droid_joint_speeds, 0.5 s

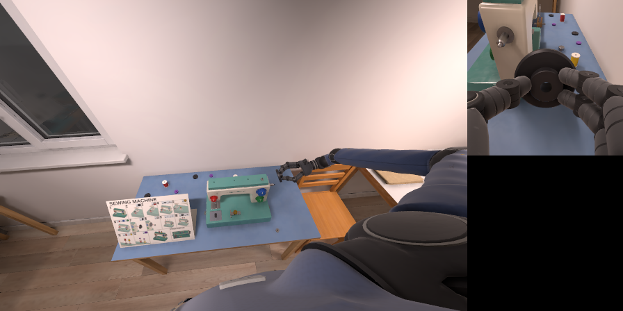R joints 36 76 -75 78 -24 60 120, 614 -560 933, 24 90 -38, 97 -26 -2, 33, tips 0 -29 176, 15 26 178, -15 27 178. Torso joints 927. Base. Head -20 45. Camera 131 -40 1745, 66 -24 -71, -34 -94 -1

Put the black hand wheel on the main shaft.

[-0.57, -0.05, 0.34, -0.03, 0.79, 0.45, 0.45, 0.88, 0.000, 0.000, 0.000, 0.000, 0.000, 0.000, 0.000, 0.000, 0.000, -0.002, 0.000, 0.000, -0.002, 0.00, 0.00]
